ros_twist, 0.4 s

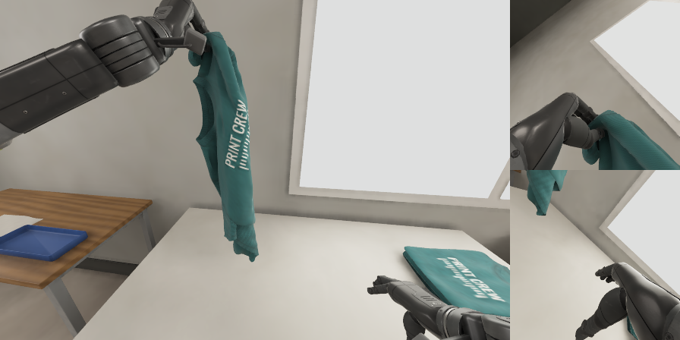R 373 -245 1019, 18 4 -98, 97 17 18, 96, tips 15 -12 123, 21 106 124, 4 106 125, -13 107 122, -28 104 102. L 567 197 1597, 98 -13 -18, -18 2 -98, 4, tips 17 -35 125, 22 -54 127, 4 -52 127, -13 -47 122, -28 -49 109. Base. Head 8 20. Camera 92 13 1464, 92 13 -36, 14 -99 0

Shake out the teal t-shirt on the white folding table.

right_twist: {linear: {x: 0.000, y: 0.000, z: 0.000}, angular: {x: 0.00, y: 0.00, z: 0.00}}
right_gripper: {position: 0.096}
right_thumb: {thumb_x: 0.000, thumb_y: 0.000, thumb_z: 0.000}
right_index: {index_x: 0.000, index_y: 0.000, index_z: 0.000}
right_middle: {middle_x: 0.000, middle_y: 0.000, middle_z: 0.000}
right_ring: {ring_x: 0.000, ring_y: 0.000, ring_z: 0.000}
right_little: {little_x: 0.000, little_y: 0.000, little_z: 0.000}
left_twist: {linear: {x: 0.111, y: 0.130, z: -0.093}, angular: {x: -0.02, y: 0.08, z: 0.23}}
left_gripper: {position: 0.000}
left_thumb: {thumb_x: 0.000, thumb_y: 0.000, thumb_z: 0.000}
left_index: {index_x: 0.000, index_y: 0.000, index_z: 0.000}
left_middle: {middle_x: 0.000, middle_y: 0.000, middle_z: 0.000}
left_ring: {ring_x: 0.000, ring_y: 0.000, ring_z: 0.000}
left_little: {little_x: 0.000, little_y: 0.000, little_z: 0.000}
cmd_vel: {linear: {x: 0.000, y: 0.000}, angular: {z: 0.000}}
head: {pan: 0.00, tilt: 0.00}
